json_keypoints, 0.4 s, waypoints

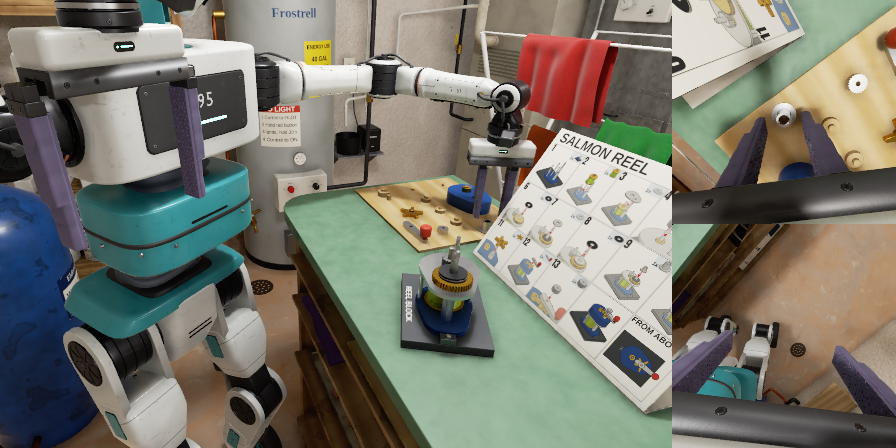R 297 -226 290, 0 0 -100, 0 -100 0, 128. L 503 487 55, 0 0 -100, -92 -40 -1, 44. Base. Camera 670 -462 476, -46 76 -45, 85 52 1
{"right": {"points": [296.6, -225.7, 410.2, 296.7, -151.7, 290.3, 296.7, -299.7, 290.2]}, "left": {"points": [502.7, 487.0, 174.9, 473.8, 474.7, 54.7, 532.7, 500.3, 55.1]}, "base": [0.0, 0.0, 0.000]}

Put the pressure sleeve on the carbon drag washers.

{"right": {"points": [296.7, -225.7, 410.2, 296.9, -151.7, 290.3, 296.8, -299.7, 290.2]}, "left": {"points": [502.9, 487.1, 147.8, 475.3, 475.1, 27.6, 532.0, 499.8, 28.0]}, "base": [-0.2, 0.0, 0.000]}
